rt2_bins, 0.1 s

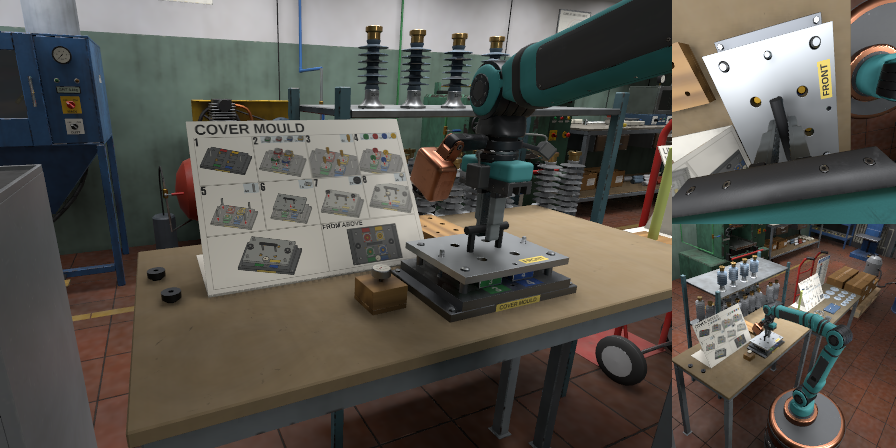R 443 -178 99, 0 0 -100, -96 26 0, 14. Base. Camera 81 434 315, 75 -60 -30, -62 -78 1

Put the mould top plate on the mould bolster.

0 129 128 126 128 128 128 253 128 128 128
